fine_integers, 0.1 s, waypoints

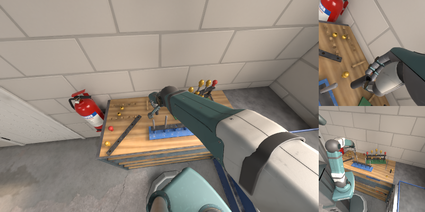R 172 515 278, 10 0 -99, 10 99 1, 12, tips 16 33 124, 23 62 125, 6 58 125. Base. Head 53 54. Camera -17 232 763, 35 47 -81, 80 -60 0
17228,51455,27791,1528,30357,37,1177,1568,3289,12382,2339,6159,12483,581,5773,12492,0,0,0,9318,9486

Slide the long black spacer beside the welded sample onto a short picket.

14055,49582,29274,1000,30500,25,0,1600,4566,11980,2230,5550,12309,563,5128,12216,-3,0,3,9268,9480
